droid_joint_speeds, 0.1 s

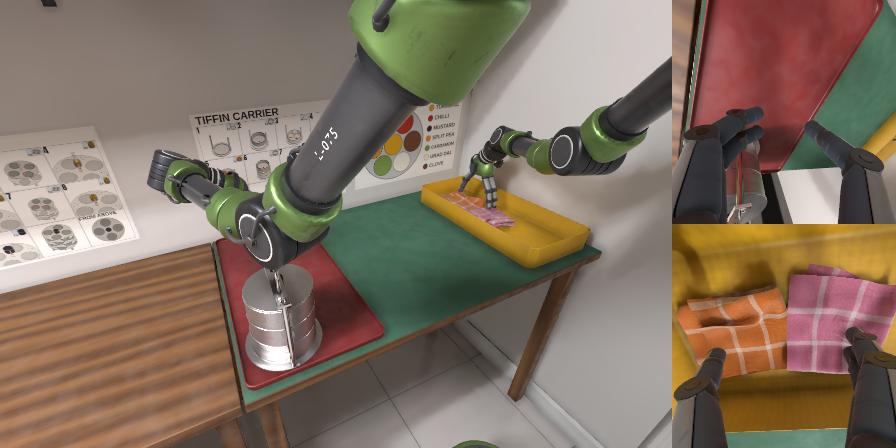R joints 25 33 52 22 -49 145, 676 -468 63, 2 0 -100, -100 0 -2, 126, tips 0 -75 145, 12 74 147, -12 74 147. L joints 26 33 64 62 -103 98, 630 330 172, 1 -37 -93, 34 -87 35, 45, tips 0 32 146, 12 -30 147, -12 -30 147. Torso joints 687. Base. Camera -85 400 570, 80 -33 -50, -40 -92 -4

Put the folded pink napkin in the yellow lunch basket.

[0.16, -0.36, 0.57, 0.17, -0.09, -0.17, 0.00, 0.000, 0.000, 0.000, 0.000, 0.000, 0.000, 0.000, 0.000, 0.000, 0.00, 0.00, -0.01, 0.00, 0.00, 0.00, 0.64, 0.000, 0.000, 0.000, 0.000, 0.000, 0.000, 0.000, 0.000, 0.000, 0.000, 0.000, 0.000, 0.00]
